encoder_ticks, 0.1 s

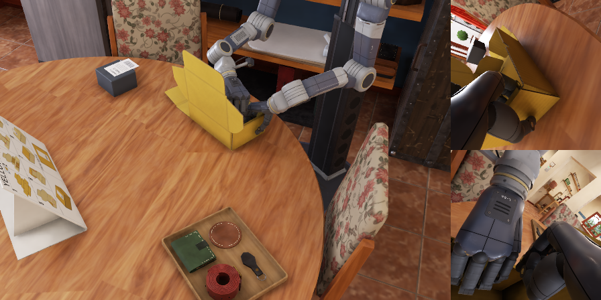R joints -9 28 -19 66 61 -59 -75, 502 122 112, 17 37 -91, 6 92 39, 0, tips 21 42 81, 19 36 120, 7 44 75, -10 40 67, -22 38 59. L joints 18 5 -15 90 40 -79 -98, 440 121 40, 30 1 -95, -5 100 -1, 16, tips 15 -34 123, 21 -65 124, 4 -64 125, -12 -62 121, -27 -65 109. Torso joints 659. Base. Camera 1181 1054 1038, -41 -61 -68, -84 54 2
1941,2370,1837,2798,2747,1372,1194,0,21,42,81,19,36,120,7,44,75,-10,40,67,-22,38,59,2256,2105,1877,3067,2498,1144,930,16,15,-34,123,21,-65,124,4,-64,125,-12,-62,121,-27,-65,109,659,0,0,2048

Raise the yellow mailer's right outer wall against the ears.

1953,2367,1837,2830,2735,1348,1215,0,21,44,80,17,47,124,7,44,75,-10,40,67,-22,39,60,2256,2105,1877,3065,2498,1146,929,22,15,-28,124,21,-66,125,4,-66,126,-12,-67,121,-27,-69,109,659,0,0,2048
